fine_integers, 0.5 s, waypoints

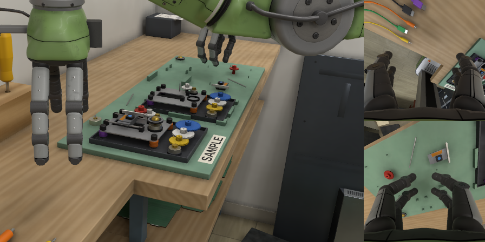R 445 -267 76, 0 0 -100, 26 97 0, 31, tips 18 -24 147, 18 23 147, -18 23 146, -18 -23 147. L 434 403 143, 0 0 -100, 51 -86 0, 126, tips 18 74 147, 18 -74 147, -18 -74 147, -18 74 147. Base. Camera 121 814 374, 32 -86 -40, -92 -38 6
44459,-26714,7602,4055,31104,-11,3100,1810,-2368,14702,1842,2332,14669,-1842,2271,14619,-1842,-2317,14670,43427,40347,14271,30256,8324,-35,12610,1842,7401,14657,1842,-7406,14654,-1842,-7406,14654,-1842,7408,14653,0,0,0

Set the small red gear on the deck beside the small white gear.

43148,-36009,6312,4056,31119,-4,3112,1810,-2377,14701,1842,2342,14664,-1842,2226,14615,-1842,-2273,14664,43428,40366,14263,30330,8277,-38,12610,1842,7401,14657,1842,-7407,14654,-1842,-7407,14654,-1842,7408,14653,27,35,0
